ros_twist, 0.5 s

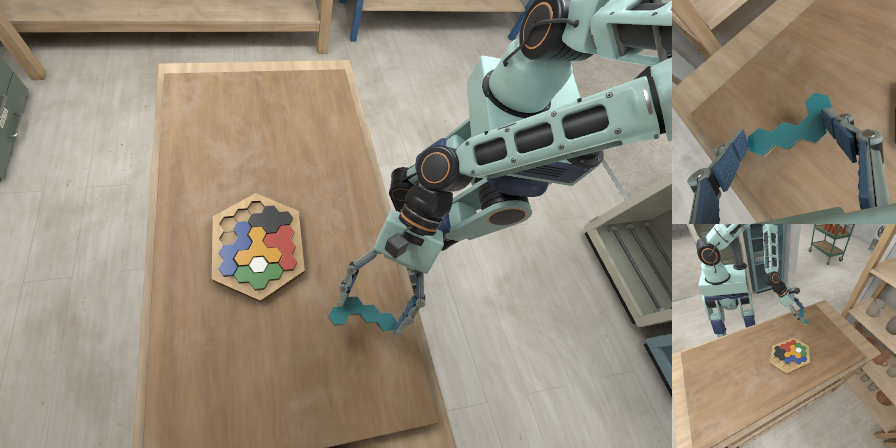R 287 476 95, 20 61 -76, 95 -31 0, 99. Base. Camera 409 640 719, -5 -47 -88, -99 -11 12

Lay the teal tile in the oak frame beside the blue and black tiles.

twist: {linear: {x: 0.188, y: -0.121, z: 0.018}, angular: {x: 0.02, y: 0.00, z: 0.72}}
gripper: {position: 0.090}
cmd_vel: {linear: {x: 0.000, y: 0.000}, angular: {z: 0.000}}
